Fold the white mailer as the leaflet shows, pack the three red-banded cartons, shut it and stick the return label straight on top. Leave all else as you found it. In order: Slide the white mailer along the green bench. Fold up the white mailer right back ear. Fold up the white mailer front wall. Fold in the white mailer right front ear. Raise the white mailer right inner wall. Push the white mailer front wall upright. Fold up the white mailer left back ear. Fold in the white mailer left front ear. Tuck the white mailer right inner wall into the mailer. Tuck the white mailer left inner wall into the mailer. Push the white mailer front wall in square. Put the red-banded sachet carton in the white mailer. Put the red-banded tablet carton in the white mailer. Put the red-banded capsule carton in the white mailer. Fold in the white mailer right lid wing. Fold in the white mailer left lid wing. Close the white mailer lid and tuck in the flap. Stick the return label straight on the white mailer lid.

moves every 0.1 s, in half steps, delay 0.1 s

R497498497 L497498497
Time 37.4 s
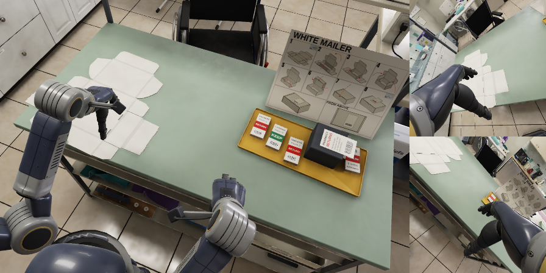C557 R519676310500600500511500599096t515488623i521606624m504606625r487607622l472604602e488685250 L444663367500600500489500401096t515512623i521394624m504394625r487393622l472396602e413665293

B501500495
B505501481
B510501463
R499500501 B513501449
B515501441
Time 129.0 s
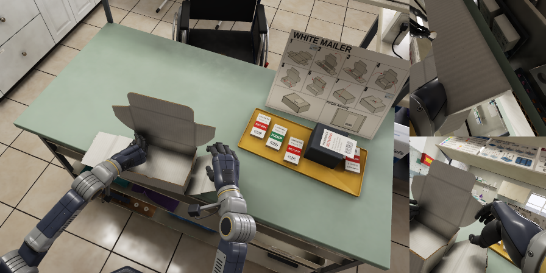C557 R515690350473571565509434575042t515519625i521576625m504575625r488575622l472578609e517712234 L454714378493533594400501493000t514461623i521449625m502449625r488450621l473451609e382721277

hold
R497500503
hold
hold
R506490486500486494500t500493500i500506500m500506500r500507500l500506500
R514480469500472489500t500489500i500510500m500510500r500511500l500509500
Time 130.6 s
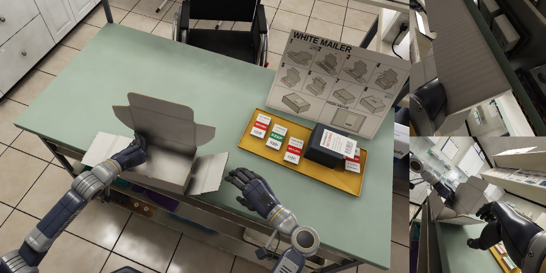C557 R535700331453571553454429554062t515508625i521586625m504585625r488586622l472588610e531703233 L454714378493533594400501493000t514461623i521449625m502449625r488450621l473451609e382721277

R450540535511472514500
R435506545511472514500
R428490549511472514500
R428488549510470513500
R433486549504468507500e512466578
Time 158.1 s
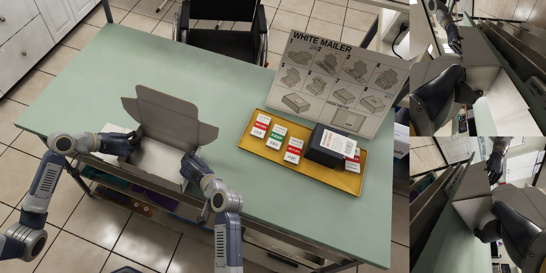C557 R503720359507574566411474538005t509538623i521556625m504559626r487563622l472567610e530704243 L450716379532567567407507537000t515459623i521449626m505447625r488445622l472451609e384718296

R485506473507496499500e485514473 L492500483500498500500
R483508469506496497500 L487500479500496500500
R485508470504494499500 L489500477
R489508480 L489500480
L490502484500496500500
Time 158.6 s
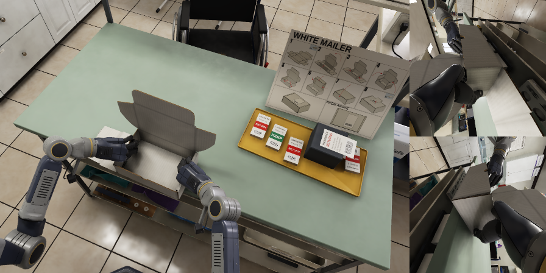C557 R500719354506573568410474536005t510537623i521555625m504559625r488563621l473566610e528706238 L448716374531567567407507536000t515460623i521449626m505447625r488445622l472451609e383719292

L493502490r501508496
R496508496
L499500499
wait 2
R499502496
R499498496t504508498i499495499l500499500 L499498499t505472486i498517492m500508496r501505498
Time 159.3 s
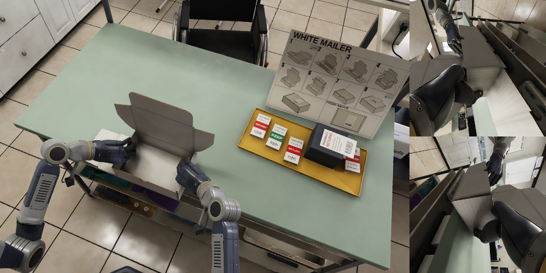C557 R500719353505573568410474535005t510537623i521556625m504559626r488563621l473567610e528706238 L447716372530567568407507535000t515460623i521449626m505447625r488445622l472451609e383720289

R497498497t501503499i500498499m500499499 Lt501490497i499506498m500503499r500502499
Rt500499500i500501500m500501500r500501500l500501500 Lt500501500i500499500m500499500r500499500l500499500
Rt500498500i500502500m500502500r500503500l500503500 Lt500502500i499498500m500498500r500498500l500497500
Rt500497500i500503500m500504500r500504500l500504500 Lt500502500i500497500m500497500r500497500l500496500
Rt500496500i500504500m500505500r500505500l500505500 Lt500503500i500496500m500496500r500496500l500495500
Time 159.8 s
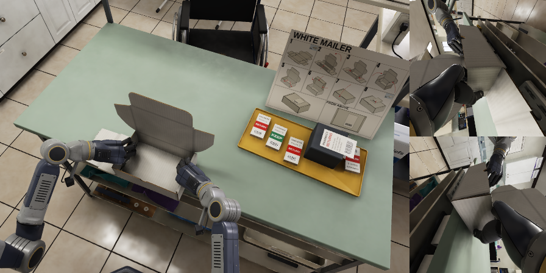C557 R500719353505573568410474535009t510535623i521557625m504560626r487564621l473568610e528706238 L446716372530567568406507535001t515462624i521447626m505445625r488443622l472450609e383720289

Rt503489501i500511500m500509500r500508500l500508500 Lt500509500i500488500m500491500r500492500l500486500
Rt504491501i500510500r500505500l500504500 Lt500508500i500490500m499493500
R499500499501500499500r500501500l500499499 Lt500505500m499495500
Rt502498500i500503500 Ll500496500
R499496499499500499500l499498500 L500494500
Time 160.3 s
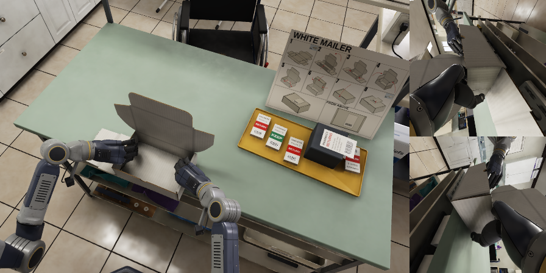C557 R500719353505573568410474535029t513525624i521569625m504570626r487572621l473574610e527706238 L447716372530567568406507535020t515471624i521435626m504436625r488435622l472435609e383720289

R499480496489498500500t501499500 L500464500
R497462494479496501500 L499432499499500499500t500504500i500497499m500496500r500496500l500496500
R494452494473496501500 L492420497496500496500t500512500i500488499m500488500r500489500l500488500
R496452496470498501500 L482426499490498493500t500520500i500480500m500483500r500486500l499480500
R496452496470498501500 L467452501483496486500m500484500r500487500l501485500
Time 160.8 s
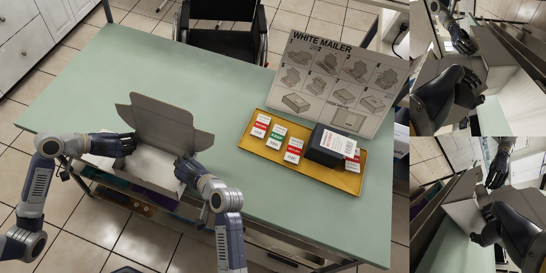C557 R500713352504582557409479536031t515524624i521570625m504570626r488571621l472572610e535699244 L446704372531568567407509535030t515475624i521431625m504430625r488430622l472428609e383718297

R493452496470498501500e538436552 L458478500476496479500r500489500
R494454494470498501500e531434551 L452490500475496477500l501498500
R492456497472496503500t500495500i500504500m500504500r500504500l500504500e521438555 L452492500475496477500
R465474510469496503500t500487500i500513500m500513500r500513500l500512500 L452494500472496477500
R436492521466496503500t500480500i500520500m500518500r500516501l501517499 L452496500472496477500
